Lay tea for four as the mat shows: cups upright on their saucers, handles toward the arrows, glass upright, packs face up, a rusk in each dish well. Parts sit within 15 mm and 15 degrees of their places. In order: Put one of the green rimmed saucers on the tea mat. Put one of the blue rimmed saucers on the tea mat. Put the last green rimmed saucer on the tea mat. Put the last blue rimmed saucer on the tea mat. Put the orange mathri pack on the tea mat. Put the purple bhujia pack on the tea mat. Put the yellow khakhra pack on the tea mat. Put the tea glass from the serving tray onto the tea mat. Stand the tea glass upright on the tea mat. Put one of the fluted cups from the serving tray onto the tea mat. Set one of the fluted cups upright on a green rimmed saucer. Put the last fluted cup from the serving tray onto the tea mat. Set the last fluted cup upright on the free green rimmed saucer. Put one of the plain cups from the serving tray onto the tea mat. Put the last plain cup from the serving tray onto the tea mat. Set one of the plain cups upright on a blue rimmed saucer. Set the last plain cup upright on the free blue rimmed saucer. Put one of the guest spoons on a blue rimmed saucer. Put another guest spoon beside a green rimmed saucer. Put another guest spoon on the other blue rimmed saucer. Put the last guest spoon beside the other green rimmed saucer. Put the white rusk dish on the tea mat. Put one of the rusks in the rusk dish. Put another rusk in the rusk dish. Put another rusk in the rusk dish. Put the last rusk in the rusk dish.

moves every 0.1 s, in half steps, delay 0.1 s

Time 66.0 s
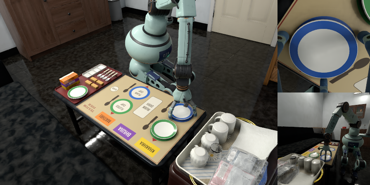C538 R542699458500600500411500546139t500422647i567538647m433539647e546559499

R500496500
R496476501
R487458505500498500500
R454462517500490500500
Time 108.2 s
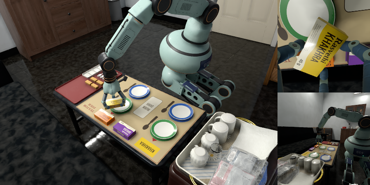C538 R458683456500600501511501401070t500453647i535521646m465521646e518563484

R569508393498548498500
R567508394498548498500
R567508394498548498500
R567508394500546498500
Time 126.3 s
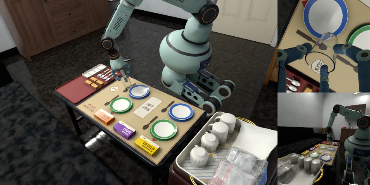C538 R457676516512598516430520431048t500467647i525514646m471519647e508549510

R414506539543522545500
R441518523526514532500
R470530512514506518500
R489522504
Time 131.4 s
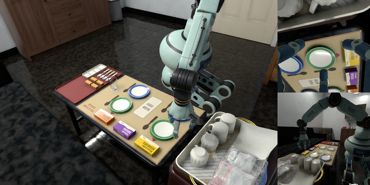C538 R534668395499600506400499494078t500453647i540523647m459523647e567560458

R559496416491512498500
R545498435494510499500
R529498458496506499500
R514498479
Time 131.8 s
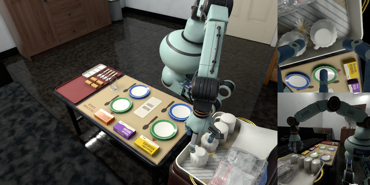C538 R546667378500600501400500503078t500453647i540523647m459523647e570571454

hold
hold
R500500500
R500502500
R500518498
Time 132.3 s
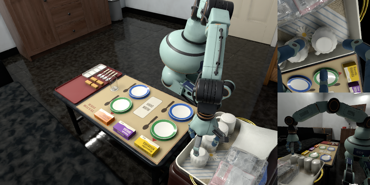C538 R547667377500600500400500503078t500453647i540523647m459523647e570571454

R500536498
R502552498500498500500
R502558498
R500550498
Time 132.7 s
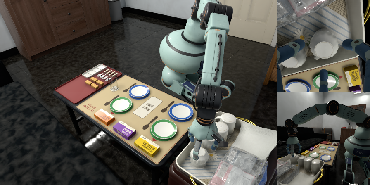C538 R547677376500600501400500502078t500453647i540523647m459523647e569579452

R500536500
R500518500
hold
hold
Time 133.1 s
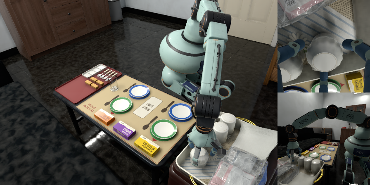C538 R547682376500600500400500502078t500453647i540523647m459523647e569582451

hold
Rt500512500i490494500m510494500
hold
Rt500512500i489494500m511494500
Rt500501499i498499499m502499499
Rt500507498i490494497m510495497
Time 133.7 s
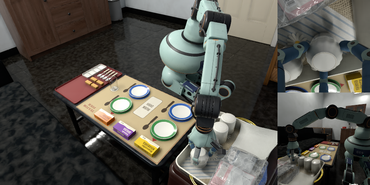C538 R547682376500600500400500502062t500462647i534520647m466520647e569582452

Rt500514496i482490494m518490494
Rt500518495i477487492m523487492
hold
Rt500517495
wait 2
R500476500
R498450502500500502500
R496428513503494504500
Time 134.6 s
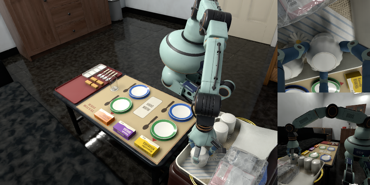C538 R547677376500600500400500502062t500462647i534520647m466520647e569578452

R495420525505484507500
R485442552514464512500
R480476577523448516500
R476494588528440519500
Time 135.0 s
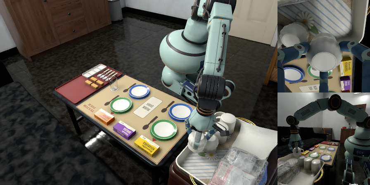C538 R543665390488599510405492471062t500462647i534520647m466520647e573563456

R477496592532440518500
R475496592535440514500
R474498590539442511500
R474502590540444509500
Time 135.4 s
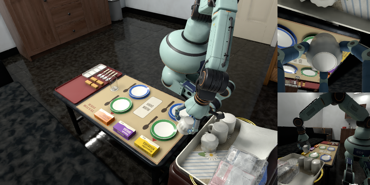C538 R537664408473593524424495435062t500462647i534520647m466520647e577554459

R476506588542446508500
R476512590546446506500
R476516588547448503500
R474520588551450501500
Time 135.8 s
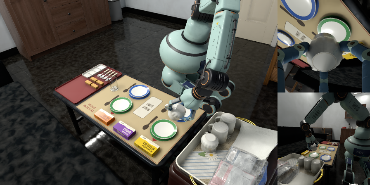C538 R531665428457581539456518412062t500462647i534520647m466520647e580552461

R476524588553454498500
R477528586554456496500
R477530586556458496500
R476536586558462493500
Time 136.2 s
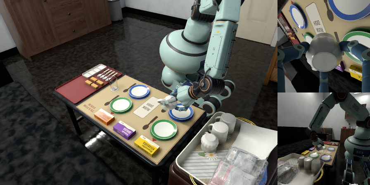C538 R525671447443564551488555417062t500462647i534520647m466520647e581557458

R476538586558466493500i477488492
R477538584559468491500
R477540584563470488500
R476540586563474488500
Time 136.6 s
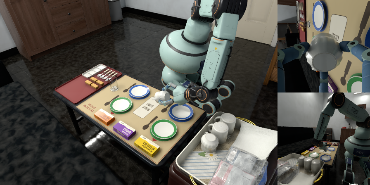C538 R519679469432540562513589456062t500463646i534520647m466520647e580570453

R477540582561478487500
R484546564547486489500
R490552543531492494500
R494546522518496497500
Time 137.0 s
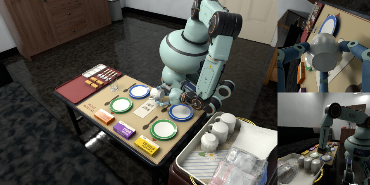C538 R516688481428525565522597487062t500463646i534520647m466520647e578587450

R497534507
R500516500
hold
R500502500
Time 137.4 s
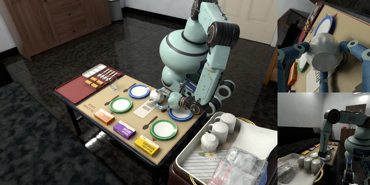C538 R515692482428524565522597489062t500462646i534520647m466520647e578592450

hold
Rt500513497i483491495m517491495
Rt500504499i494497499m506497499
Rt500499500i501501500m499501500
Rt500497500i503502500m497502500
Rt500496500i504503500m496503500
Rt500489500i509506500m491505500
Ri510505500m492504500
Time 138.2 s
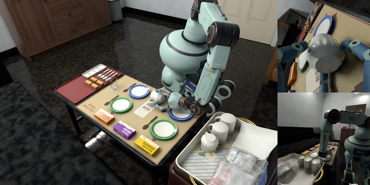C538 R515693482428524565523597489079t500453647i541524647m459524647e578592450

Rt500494500i506503500m495502500
Ri501500500m499501500
Ri498499500m501500500
hold
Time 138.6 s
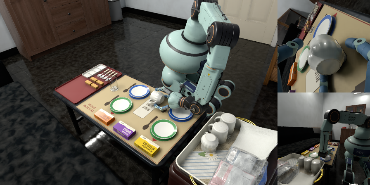C538 R515693482428524565523597489086t500450647i544526647m456526647e578592450

hold
hold
hold
R515486485498500498500
R529468472493502495500
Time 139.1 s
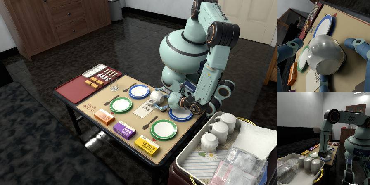C538 R516691480428525565523597488085t500450647i543525647m456526647e579590450

R521446472475510484500
R504430477454520472500
R493422485444526464500
R488426492444528460500
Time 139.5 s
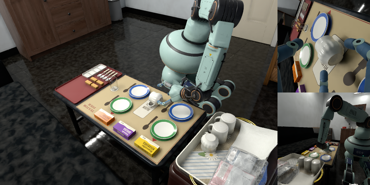C538 R519677475448562559539579452084t500450647i543525647m456526647e575561457

R482438499446528459500
R475450509449530459500
R469462520453530458500
R464474527455530458500
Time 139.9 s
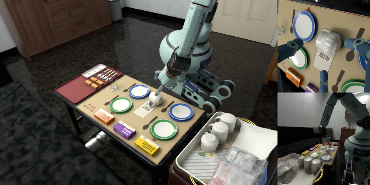C538 R515668477480589540543545422084t500450647i543525647m457526647e562535475

R460484534455530458500
R458492538457528457500
R459500540457528455500
R460508538455530454500
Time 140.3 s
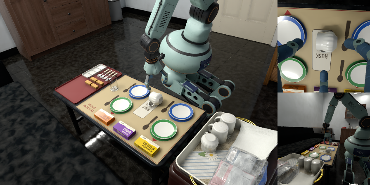C538 R507667485522598504528498404084t500450647i543525647m457526647e541530490

R464518535452530452500
R466530533452530452500
R473544530454530450500
R480556524456528449500
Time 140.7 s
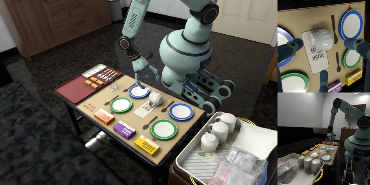C538 R501674490552577463497459409084t500450647i543525647m457526647e513545507

R485564519460526449500
R491566516462524452500
R494556513470520461500
R496540509479514473500
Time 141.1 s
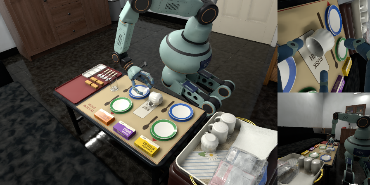C538 R499684492564548439469444423084t500450647i543525647m457526647e494575521

R499522504489508486500
hold
hold
hold
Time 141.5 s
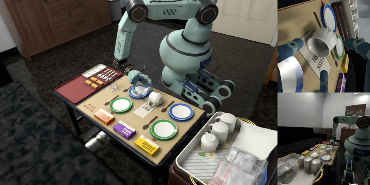C538 R499687493564540435463442427084t500450647i543525647m457526647e492581523

R518512478495496495500
R535524461490494490500
R539526458
R534520467498498498500
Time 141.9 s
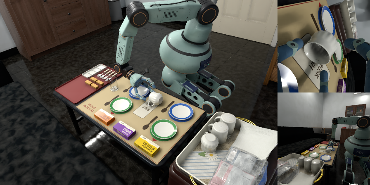C538 R505691486568534435462441429084t500450647i543525647m457526647e492588517

R523510479
hold
hold
hold
Rt500506500i495497500m505497500
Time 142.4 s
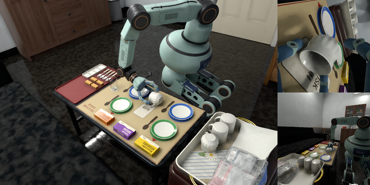C538 R508692484568534436462441429084t500450647i543525647m457526647e493588514

Rt500512500i490494500m510494500
Rt500512500i490494500m510494500
Rt500504500i489494500m510494500
Rt500496500i489494500m499500500
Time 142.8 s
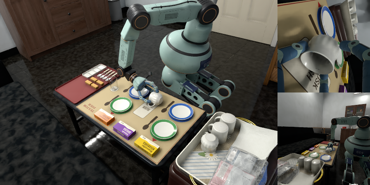C538 R508692484568534436462441429065t500459647i533519647m465522647e493588514

Rt500500499m501498499
Rt500511498i494497498m507494498
Rt500518497i490494495m517489495
Rt500521495i484490491m522486492
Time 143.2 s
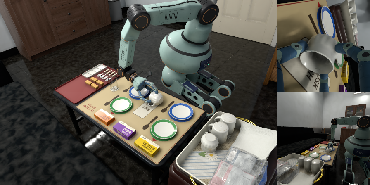C538 R508692484568534436462441429057t500460647i526516646m467522647e493588514

hold
Rt500518495i486490493m520484492
Ri486491494
hold
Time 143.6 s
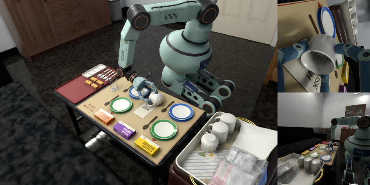C538 R508692484568534436462441429056t500460647i526515645m468522646e493588514

R500496500
R498474500500500502500i486492494m518483493
R490450500503500507500
R467444496511498528500
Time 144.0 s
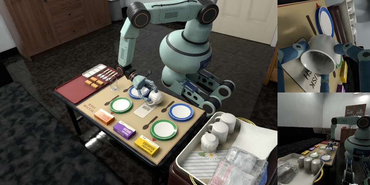C538 R507687484567537436464441428056t500460647i525515645m468522646e494582514

R441450491522496551500
R427466489528492562500
R422482488531490567500i487492495m518482493
R422490486533488567500
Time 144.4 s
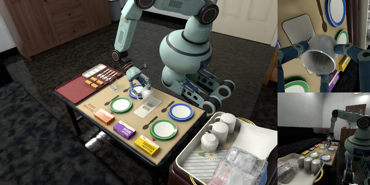C538 R491680482545573450493446416056t500460647i525515645m467522646e504557509

R422492486537484564500
R422494486540482562500
R422494486542482561500
R426496485543482557500i488493495m518481493
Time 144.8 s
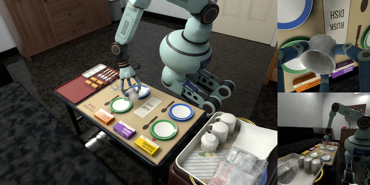C538 R471680480504598483527482405056t500460647i525515645m467521646e516546499

R432500484540484551500
R450514485529488537500
R472528491516494521500
R489524498508498509500
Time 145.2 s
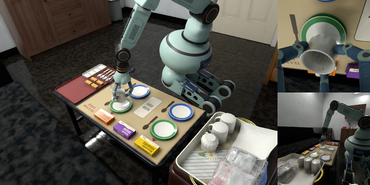C538 R461683479482598501535507407056t500460647i524515645m467521646e521549490

R498510500
Rm517480493
hold
hold
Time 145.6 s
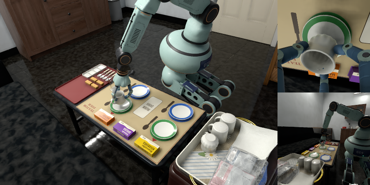C538 R461684479481598501535508407056t500460647i524515645m466520646e521550489

hold
R504514499500500510500i490492496
R508526500500500520500
R508526500499498516500
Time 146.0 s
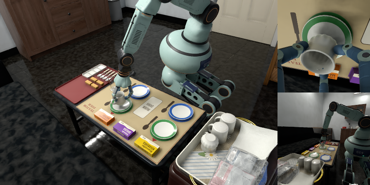C538 R462687479474597501535511407056t500460647i524515645m466520646e522551487

R502522502
hold
R500504500
hold
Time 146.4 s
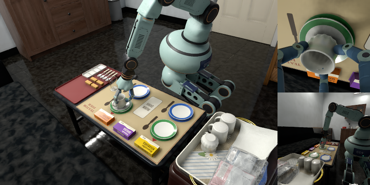C538 R462690479472596501535511407056t500460647i524515645m466520646e522553486

hold
Rt500514496i493494497m515488495
R500500498500502500500t500505499i498498499m505495499
Rt500499500i501501500m499500500
Rt500497500i502502500m497501500
Rt500496500i504503500m495502500
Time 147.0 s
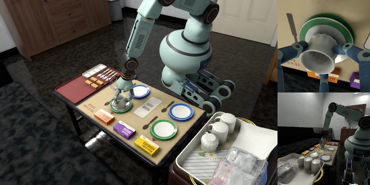C538 R462690479472596501534511407059t500458647i525516645m465522647e522553486

Rt500490500i516509501m490504500
Rt500493500i515508501m492504500
Rt500497500m497501500
R500496500t500503500i504501500m502499500
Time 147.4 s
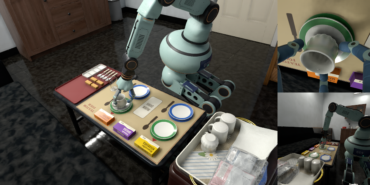C538 R462690479472596501534511407081t500450647i539523646m457525647e522553486

R500476502
R506454497500502500500
R527444479498512498500
R549444458493524495500
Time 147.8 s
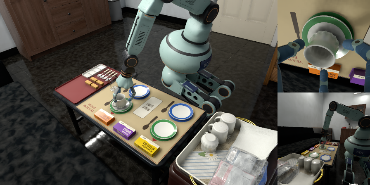C538 R463683478472596501532511406079t500453647i541524646m459524647e526546486

R568456440489534494500
R584472427488540492500
R591478420488544490500
R591480422488546490500
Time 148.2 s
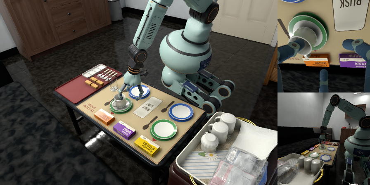C538 R482674462477597501502501400079t500453647i541524646m459524647e541540480

R589480422488546492500
R591482420490546492500
R591482420490546490500
R591484420490546490500
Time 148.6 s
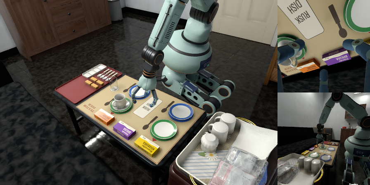C538 R499670447482598501472496404079t500453647i541524646m459524647e555537475

R591488420492546491500
R589492422492546491500
R589492422492546491500
R591494420492546491500
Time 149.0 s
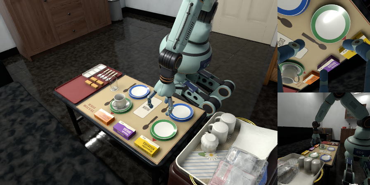C538 R519667429487599501440493421079t500453647i541524646m459524647e566539471

R591496420494546491500
R591498420494548489500
R589500422494546491500
R589502422496546491500
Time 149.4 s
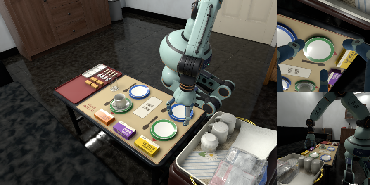C538 R542666409494600501413495451079t500453647i541524646m459524647e575544466

R586502425496544491500
R577500433497540493500
R560500450499530494500
R538502466499520494500
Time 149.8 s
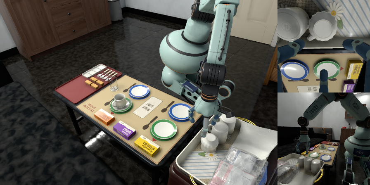C538 R558667396498600500403499476079t500453647i541524646m459524647e580551461

R517500483
hold
R500500500500500500500
R500500500
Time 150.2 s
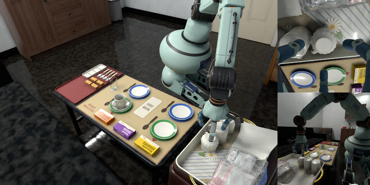C538 R561667393500600500402500482079t500453647i541524646m459524647e581552460

hold
R500502500500502500500
R500510500500516500500
R500524500500530500500
